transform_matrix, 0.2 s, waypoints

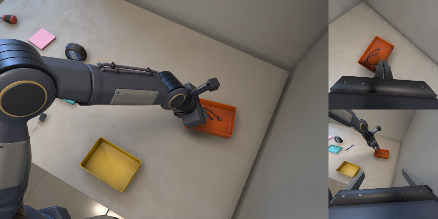R 466 73 350, 36 70 -62, 93 -32 17, 110. L 576 394 139, 52 0 -85, -1 -100 -1, 3. Camera 379 118 852, 11 40 -91, 98 -21 3
right matrix: 0.079 0.930 0.359 0.466 0.638 -0.324 0.698 0.073 0.766 0.174 -0.619 0.350; gripper: 0.110
left matrix: 0.853 -0.008 0.521 0.576 -0.009 -1.000 0.000 0.394 0.521 -0.005 -0.854 0.139; gripper: 0.003

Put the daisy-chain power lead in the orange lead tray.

right matrix: 0.078 0.930 0.360 0.466 0.637 -0.324 0.699 0.073 0.766 0.175 -0.618 0.350
left matrix: 0.855 -0.019 0.519 0.624 -0.020 -1.000 -0.004 0.357 0.519 -0.007 -0.855 0.090; gripper: 0.006
